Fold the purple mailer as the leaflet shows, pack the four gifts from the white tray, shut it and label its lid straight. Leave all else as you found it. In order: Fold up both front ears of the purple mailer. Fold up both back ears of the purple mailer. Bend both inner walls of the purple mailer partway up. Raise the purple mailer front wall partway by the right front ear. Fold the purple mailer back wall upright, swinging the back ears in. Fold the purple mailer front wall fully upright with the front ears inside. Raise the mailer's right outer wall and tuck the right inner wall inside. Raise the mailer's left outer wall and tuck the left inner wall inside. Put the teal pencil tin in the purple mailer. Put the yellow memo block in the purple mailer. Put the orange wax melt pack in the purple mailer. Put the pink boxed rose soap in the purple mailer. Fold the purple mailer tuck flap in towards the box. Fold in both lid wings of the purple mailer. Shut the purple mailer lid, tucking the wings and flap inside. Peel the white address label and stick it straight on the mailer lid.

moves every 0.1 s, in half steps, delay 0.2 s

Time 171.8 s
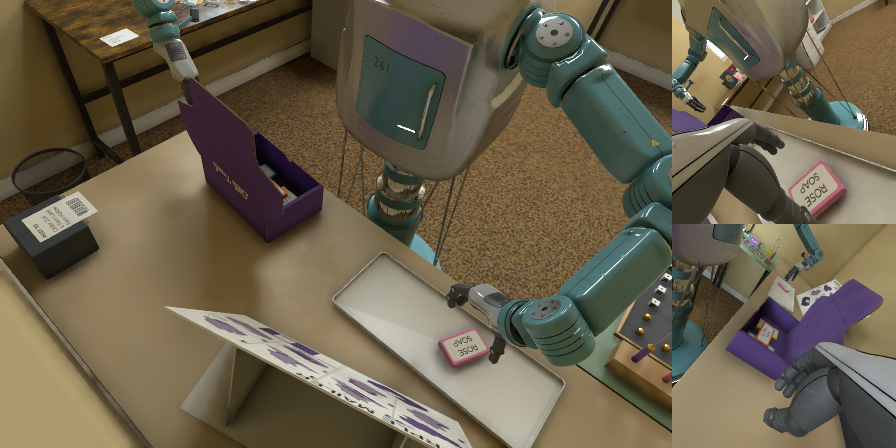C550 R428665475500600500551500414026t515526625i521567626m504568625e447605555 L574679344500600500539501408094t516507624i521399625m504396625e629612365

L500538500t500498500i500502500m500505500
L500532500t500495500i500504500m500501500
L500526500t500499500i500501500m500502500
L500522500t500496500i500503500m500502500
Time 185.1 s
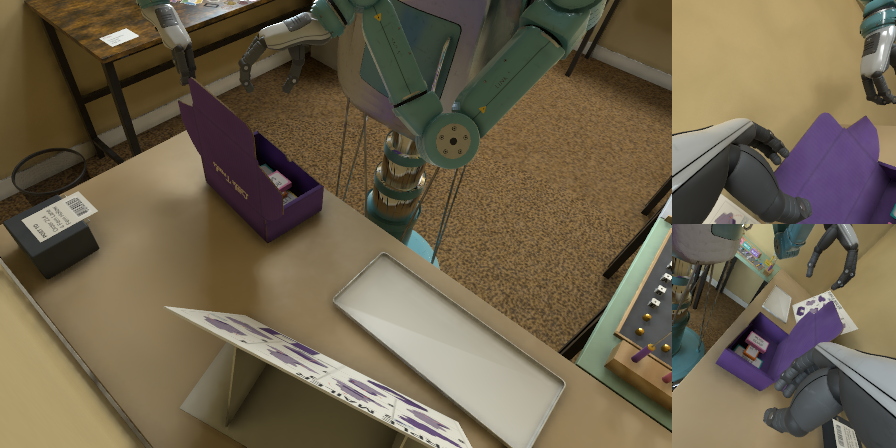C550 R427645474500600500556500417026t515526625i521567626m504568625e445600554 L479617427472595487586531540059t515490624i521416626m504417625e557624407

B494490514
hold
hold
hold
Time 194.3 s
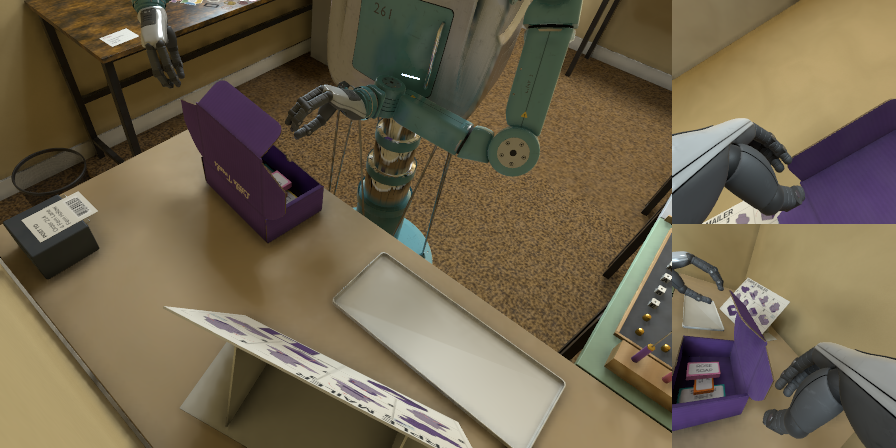C550 R425643467532593481493482402030t515524624i521569626m504569625e440598564 L492637422426547452526586544031t515476624i521430625m504430625e598640420

R501498494495532485500 L526496449535510490500e545462456
R501500494497532482500 L520498450535510492500e539458457
R501500494497530482500 L512500451537508492500
R501498494497530482500e506490513 L505502455537508490500
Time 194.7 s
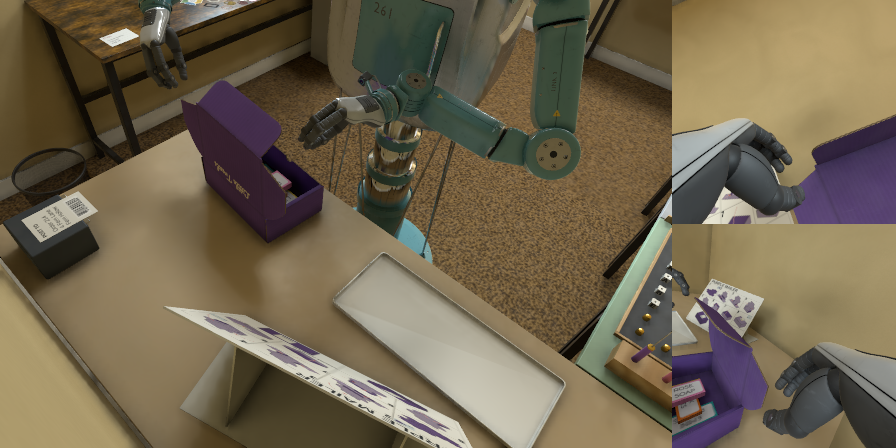C550 R426643466538588470468482407030t515524624i521569626m504569625e443599568 L499636412427562472535570563030t515476624i521430625m504430625e609633410

R501500494497532484500 L499506456537510490500
R501500494497532484500 L495508456537510490500
R503498493497532482500 L489510457537510490500
R503498493497532482500 L483510458537510490500
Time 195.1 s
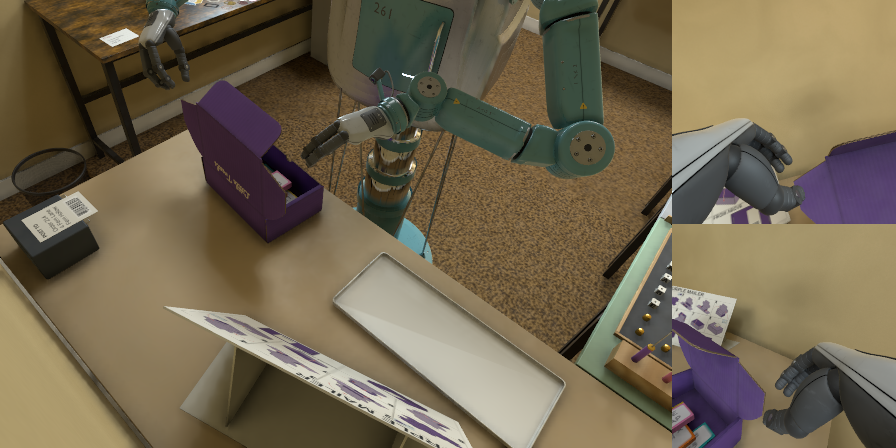C550 R426643464540582460446486417030t515524624i521569626m504569625e444597570 L500637403430572495544548576030t515476624i521430625m504430625e614623402

R501500494497532482500 L481512461537510492500
R501500494497532482500 L479514461537508492500e483452468
R503498493497532482500 L477514461537508490500e477450469
R503498493497532484500 L477512461537510490500
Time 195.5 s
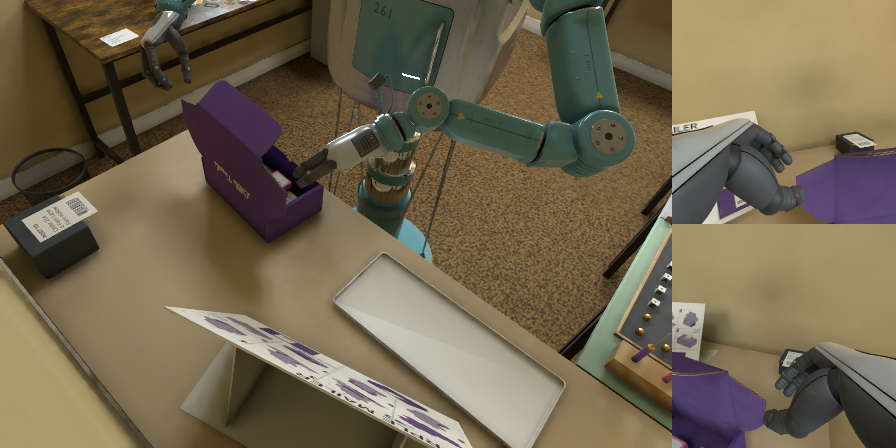C550 R426642462540576449427492432030t515524624i521569626m504569625e446598572 L497639395436574519552524582030t515476624i521430625m504430625e613615395

R501498496498522488500 L484508474525506494500
hold
L500502500502500500500
hold
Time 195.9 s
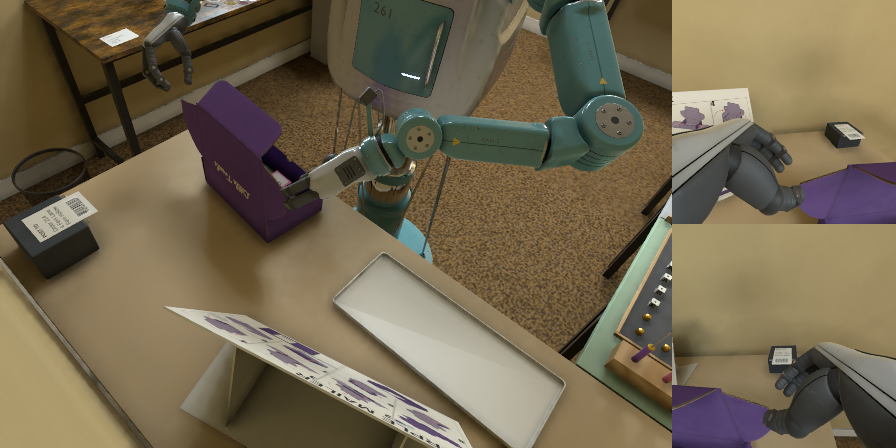C550 R427641461536571440414500449030t515524624i521569626m504569625e451607572 L493641388442571540558501582030t515476624i521430625m504430625e608605390

hold
R510520486500504500500 L488518512500498500500
R520536474500508500500 L473534523500494500500
R521538470498510500500 L468538526500492500500
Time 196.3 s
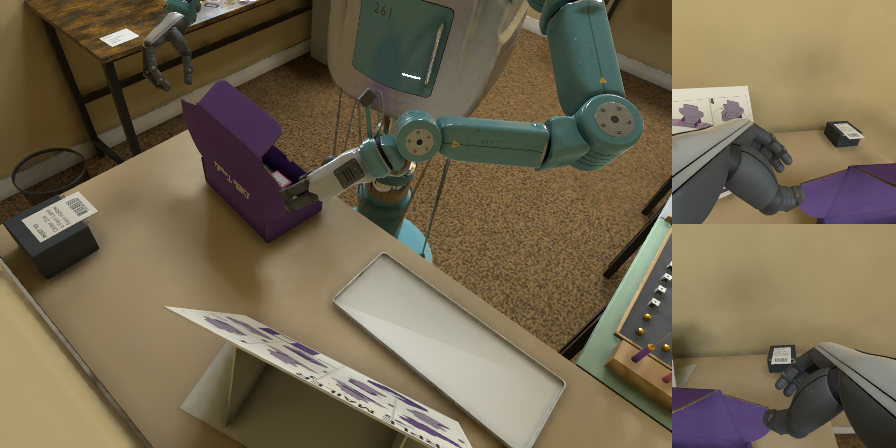C550 R427641461536571439414500449030t515524624i521569626m504569625e451607572 L493642388442571541558500582030t515476624i521430625m504430625e608605390

R520534472500510500500 L473534521500490500500
R518530475500510500500 L477532520500490500500
R516526475500510500500 L479528518500490500500
R510518484 L486518511
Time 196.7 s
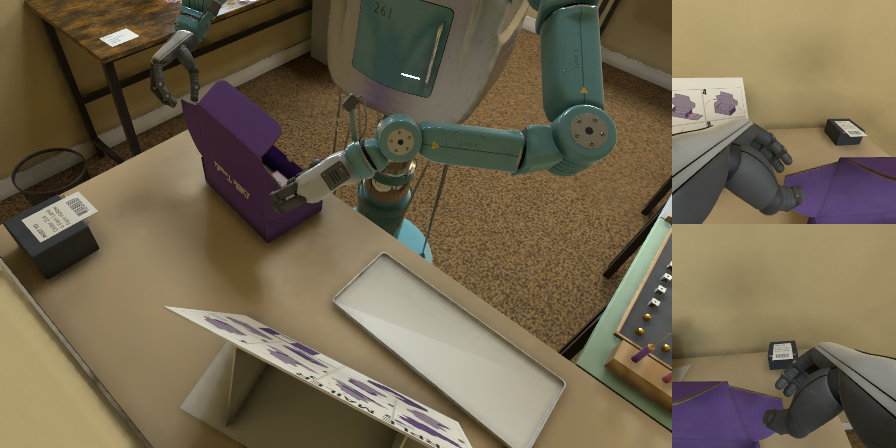C550 R430649455532571437411500455030t515524624i521569626m504569625e455619567 L487649393440571538554500584030t515476624i521430625m504430625e603613394

L494506503500496500500
hold
hold
hold
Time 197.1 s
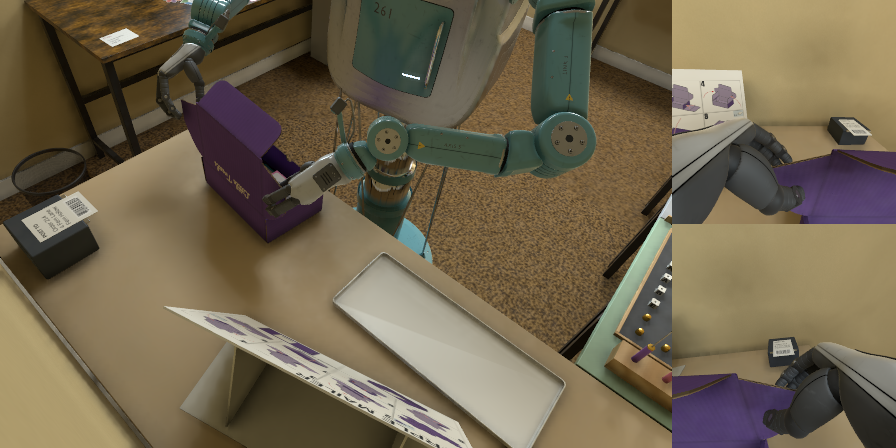C550 R432653451529571436409500459030t515524624i521569626m504569625e459625563 L484653395438571535549500587030t515476624i521430625m504430625e599618397

hold
Rt500504500i500496500m500497500 Lt500498500i500501500m500503500
Rt500506500i500494500m500495500 Lt500496500i500503500m500505500
Ri500494500m500495500 Li500503500
Rt500505500i500493500m500495500 Lt500496500i500503500m500505500
